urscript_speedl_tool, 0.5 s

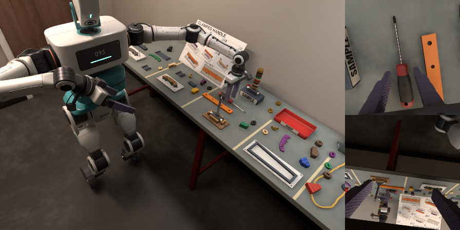R -174 625 716, 55 71 44, -62 0 78, 128. L 377 853 1043, 0 100 0, -78 0 -63, 48. Base. Camera 889, 3 70 72, 100 -5 0

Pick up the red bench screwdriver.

speedl(in_tool([0.000, 0.000, 0.000, 0.00, 0.00, 0.00]), a=5) # right
rq_move(0) # right
speedl(in_tool([0.001, -0.001, 0.037, 0.00, 0.00, 0.00]), a=5) # left
rq_move(159) # left
set_base([0.000, 0.000, 0.000])
